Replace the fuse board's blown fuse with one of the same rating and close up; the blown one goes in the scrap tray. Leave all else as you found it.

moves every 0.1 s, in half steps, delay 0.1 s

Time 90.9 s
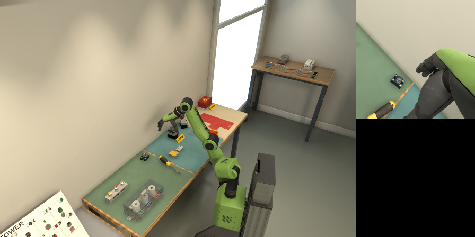C532 R491739590500600501404500528096t515488623i521606624m504606625r487607622e556749576

hold
R500498500e500498500
R500494500e500494500
R500486500e500486500
R500480500e500480500
R500474500e500472500
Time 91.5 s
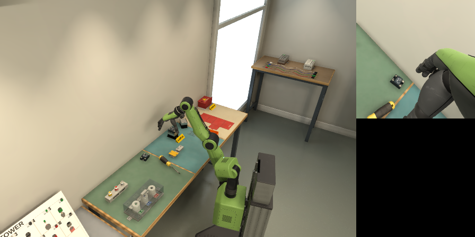C532 R491737590500600501404500528096t515488623i521606624m504606625r487607622e555748576

R500468500e500466500
R500460500e494464503
R499454499e491464503
R497452500e496460501
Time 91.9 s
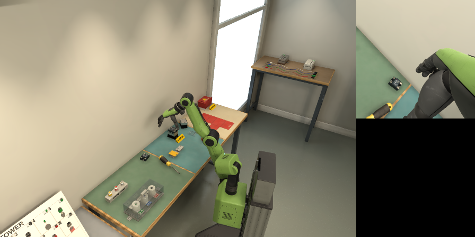C532 R491730590500600501404500528096t515488623i521606624m504606625r487607622e555741576

R500446500e500456500
R500448500e500456500
R500450500e500456500
R497452500e500456500
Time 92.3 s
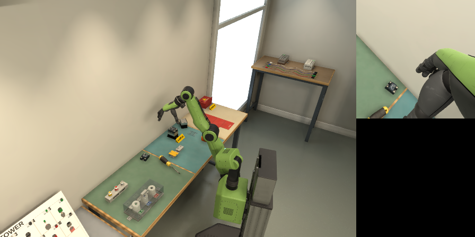C532 R491719590499600501404499528096t515488623i521606624m504606625r487607622e554732577

R499450499e500456500
R500452500e500456500
R500452500e500456500
R499452501e500456500
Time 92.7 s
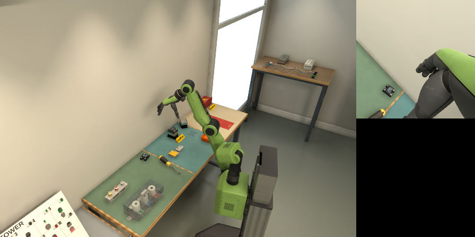C532 R491709590499600501404499528096t515488623i521606624m504606625r487607622e554722577

R497452500e500456500
R497452500e500456500
R499452499e500456500
R500452500e500456500
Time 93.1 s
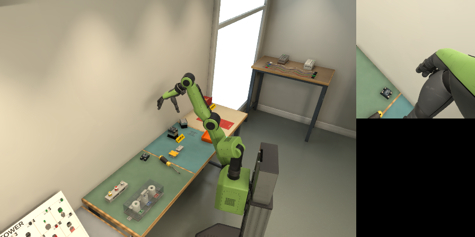C532 R491699590499600501404499528096t515488623i521606624m504606625r487607622e554712577

R500450500e500456500
R499450501e500456500
R497452500e500456500
R497454500e500456500
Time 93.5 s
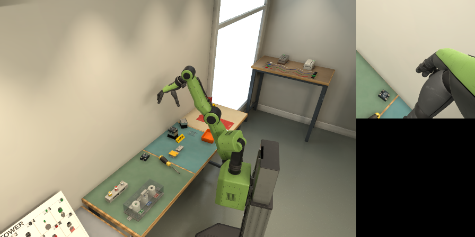C532 R491689590499600501404498528096t515488623i521606624m504606625r487607622e554702577

R499452499e500456500
R500450500e500456500
R500450500e500456500
R499452501e500456500
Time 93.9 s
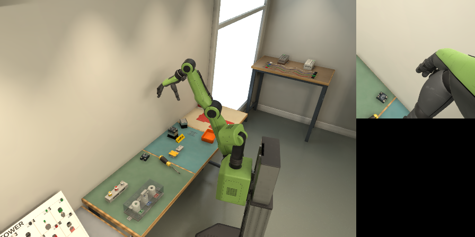C532 R491679590499600501404499528096t515488623i521606624m504606625r487607622e554692577

R497452500e500456500
R497452500e500456500
R499450499e500456500
R500452500e500456500
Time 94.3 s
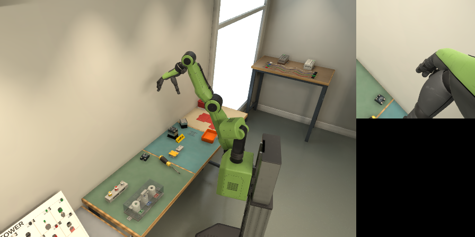C532 R491669590499600501404498528096t515488623i521606624m504606625r487607622e554682577

R500452500e500456500
R499452501e500456500
R497450500e500456500
R497454500e500456500
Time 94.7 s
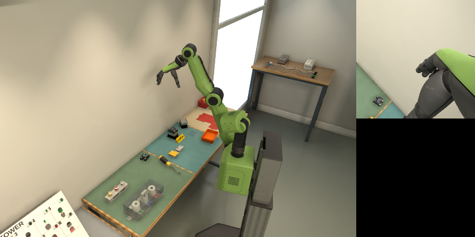C532 R491659590499600501404499528096t515488623i521606624m504606625r487607622e554672577

R499452499e500456500
R500452500e500456500
R500452500e500456500
R499456501e500456500
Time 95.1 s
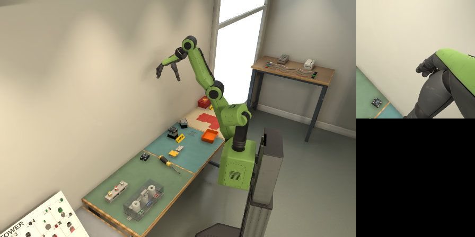C532 R491649590499600501404499528096t515488623i521606624m504606625r487607622e554662577

R497462500e500456500
R497470500e510458496
R500476500e510468496
R503482500e504482499
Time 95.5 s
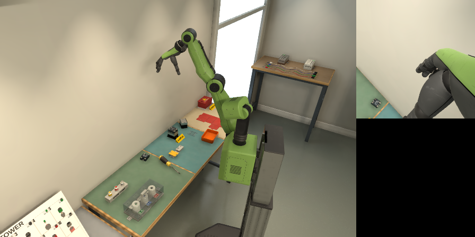C532 R491641590500600501404500528096t515488623i521606624m504606625r487607622e555652576

R500490500e500492500
Re499498501
hold
R501500499
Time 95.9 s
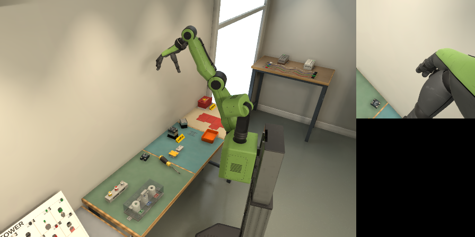C532 R491639590500600501404500528096t515488623i521606624m504606625r487607622e556649576

hold
hold
R500498500
R500494500e496496501
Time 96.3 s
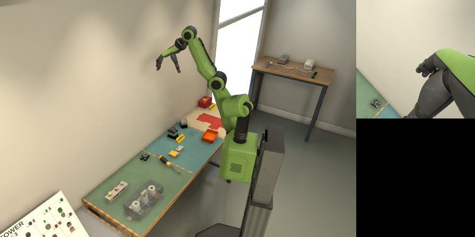C532 R491639590500600501404500528096t515488623i521606624m504606625r487607622e556649576

R500484500e500484500
R500474500e501472499
R500464500e500464500
R500456500e491464503
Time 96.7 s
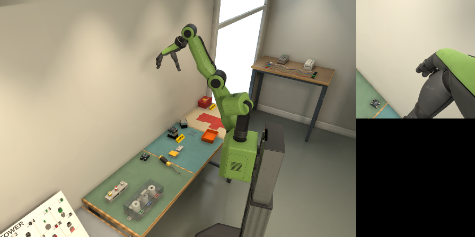C532 R491636590500600501404500528096t515488623i521606624m504606625r487607622e556646576

R499448499e491462503
R497446500e496458501
R500448500e500456500
R501448499e500456500
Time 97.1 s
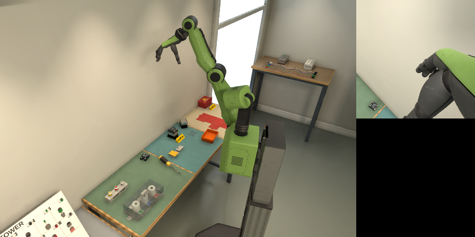C532 R491625590499600501404499528096t515488623i521606624m504606625r487607622e554637577

R500450500e501456499
R497454500e500456500
R497454500e500456500
R497450500e500456500
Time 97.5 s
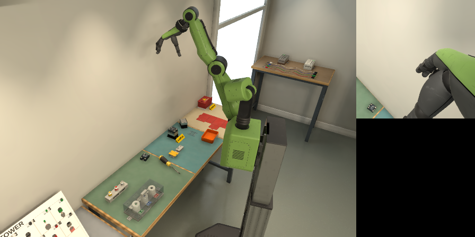C532 R491615590499600501404499528096t515488623i521606624m504606625r487607622e554627577

R500450500e500456500
R500452500e500456500
R500452500e500456500
R497452500e500456500
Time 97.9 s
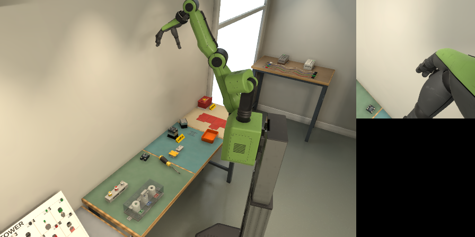C532 R491605590499600501404498528096t515488623i521606624m504606625r487607622e554617577

R497452500e500456500
R497450500e500456500
R500452500e500456500
R500454500e500456500
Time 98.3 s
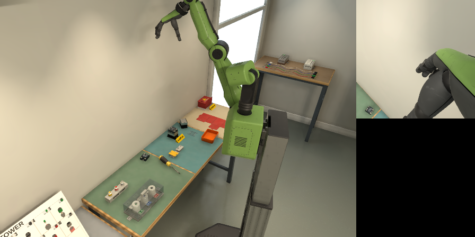C532 R491595590499600501404498528096t515488623i521606624m504606625r487607622e554607577

R500452500e500456500
R497450500e500456500
R497454500e500456500
R499462499e500456500
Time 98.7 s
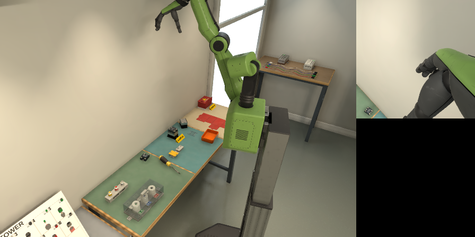C532 R491585590499600501404498528096t515488623i521606624m504606625r487607622e554597577

R500472500e511460497
R500484500e511476497
Re504492499
hold
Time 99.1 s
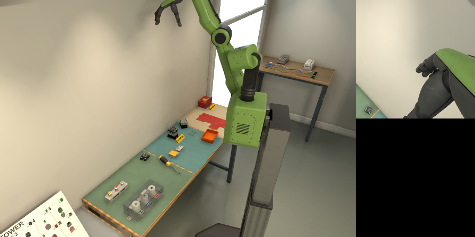C532 R491579590500600501404500528096t515488623i521606624m504606625r487607622e556589576

hold
hold
B500500505
B500500512
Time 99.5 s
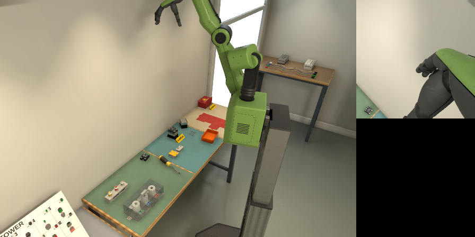C532 R491579590500600501404500528096t515488623i521606624m504606625r487607622e556589576

B500500520
B500500528
R497500497 B500500536
B500500543
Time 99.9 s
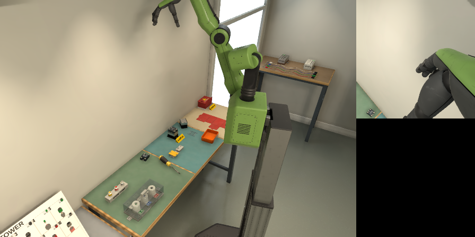C532 R488579584500600501403500523096t515488623i521606624m504606625r487607622e553589574

R499500496 B500500549
B500500555
B500500561
B500500566
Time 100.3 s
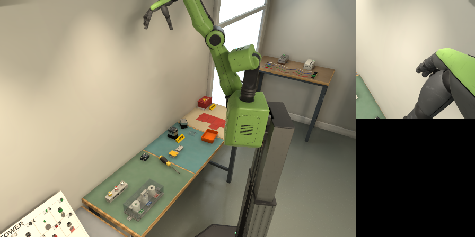C532 R479579567500600501400500508096t515488623i521606624m504606625r487607622e546589567

B500500571
B500500575
R500498497 B500500577
B500500580
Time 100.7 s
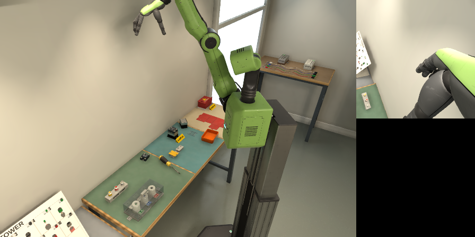C532 R472579541500600501401500487096t515488623i521606624m504606625r487607622e537589555

B500500582
R501500499 B500500583
B500500583
B500500583
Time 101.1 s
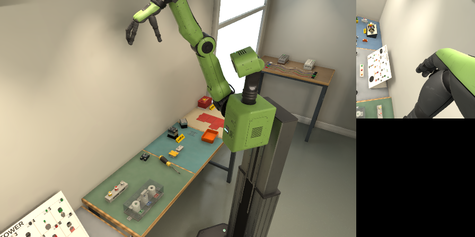C532 R471579510500600501407500463096t515488623i521606624m504606625r487607622e530590539

B500500581
B500500578
B500500576
B500500572
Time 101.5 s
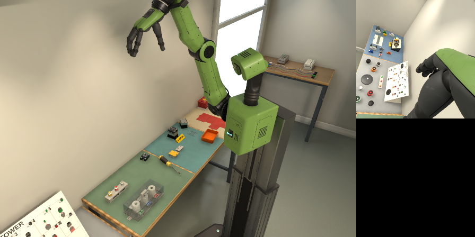C532 R478579480499600501419500441096t515488623i521606624m504606625r487607622e528589523

B500500568
B500500562
B500500557
B500500552
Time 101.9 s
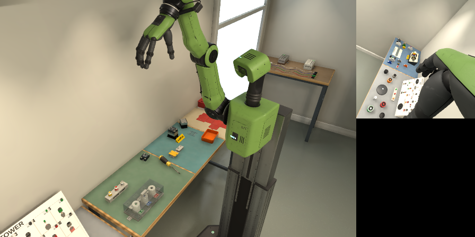C532 R490579456499600501433500426096t515488623i521606624m504606625r487607622e530589509

B500500545
R499500501 B500500538
B500500530
R499498504 B500500523
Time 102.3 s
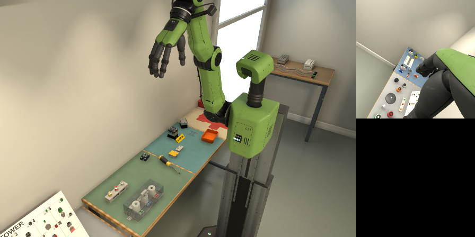C532 R500579442499600500444500417096t515488623i521606624m504606625r487607622e532589500

B500500515
R497500503 B500500507
B504500501
B514500499
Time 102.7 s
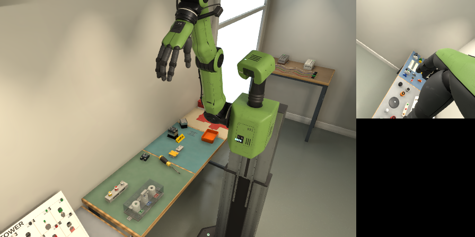C532 R504579438499600500448500414096t515488623i521606624m504606625r487607622e533589497

B528500499
B540500500
B550500500
B557500500
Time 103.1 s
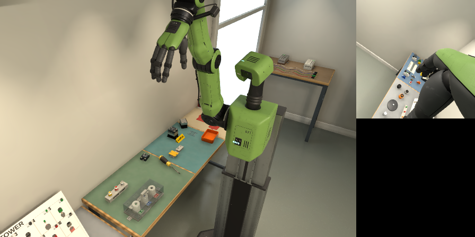C532 R499578431499600500448499414096t515488623i521606624m504606625r487607622e528589488

B561500500
B562500500
B560500500
B556500500
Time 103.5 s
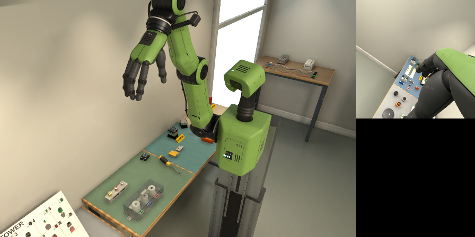C532 R485579406499600500448500414096t515488623i521606624m504606625r487607622e515589465

B549500500
B539500500
B527500500
B515500500
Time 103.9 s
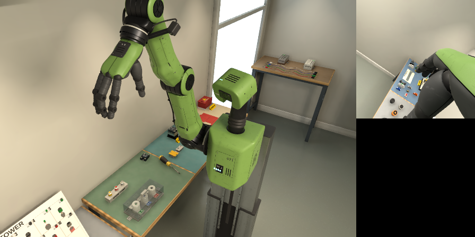C532 R473579386500600501448500414096t515488623i521606624m504606625r487607622e503589447

B504500498
B499500492
B499500483
B500500473
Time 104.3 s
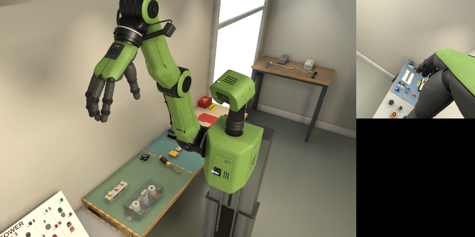C532 R471579385499600500448500415096t515488623i521606624m504606625r487607622e501589444

B500500465
R494502497 B500500457
R499500504 B500500449
B500500442
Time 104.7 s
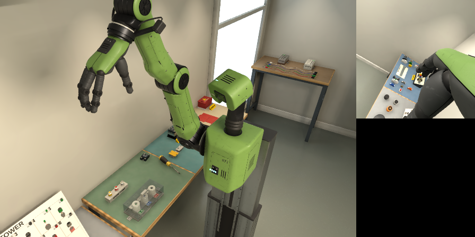C532 R463579395499600501439500421096t515488623i521606624m504606625r487607622e499589450

B500500437
B500500432
R499500499 B500500427
B500500423
